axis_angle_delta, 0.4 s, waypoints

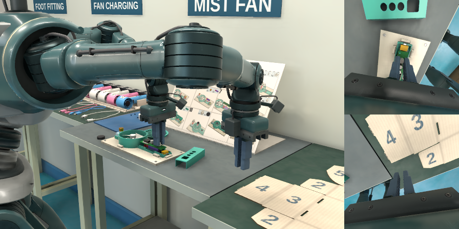R 439 -339 98, 0 0 -100, 3 -100 0, 10. L 400 16 49, 1 0 -100, -97 -26 -1, 10. Base. Camera -109 -980 452, 47 84 -27, 87 -49 0

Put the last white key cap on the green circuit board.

right position: 0.1 0.0 0.0; rotation: -0.15 0.98 0.09 0.1
left position: 0.0 0.0 0.0; rotation: 0.37 0.59 0.72 0.7; gripper: 2.5
base: 0.0 0.0 0.0
